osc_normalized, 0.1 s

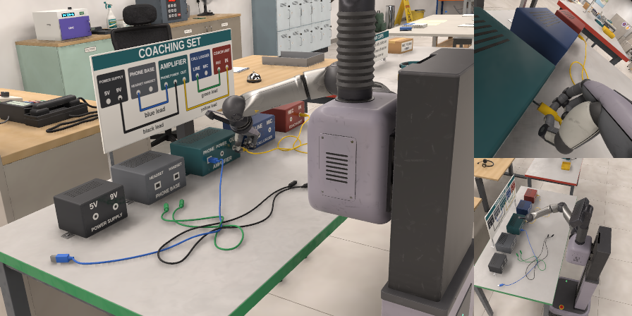R 553 -352 32, 25 -1 -97, -4 -100 0, 0, tips 15 30 89, 16 47 91, 4 34 54, -8 36 47. Base. Camera -312 862 546, 56 -76 -34, -82 -57 -6

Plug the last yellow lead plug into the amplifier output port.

[0.001, 0.002, -0.001, 0.000, 0.000, 0.000, 1.00, 0.000, 0.000, 0.000, 0.000, 0.000, 0.000, 0.000, 0.000, 0.000, 0.000, 0.000, 0.000, 0.000, 0.000, 0.000]
